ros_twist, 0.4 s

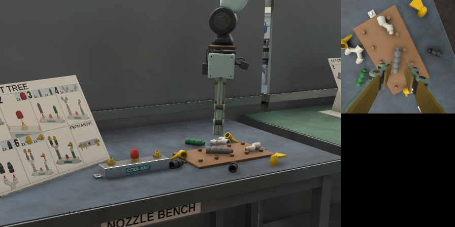R 508 611 905, 0 2 -100, -81 58 1, 37. Base. Camera -731 1467 1263, 86 -47 -21, -48 -88 1

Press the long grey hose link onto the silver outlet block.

twist: {linear: {x: 0.001, y: -0.014, z: -0.027}, angular: {x: -0.01, y: -0.01, z: 0.06}}
gripper: {position: 0.037}
cmd_vel: {linear: {x: 0.000, y: 0.000}, angular: {z: 0.000}}
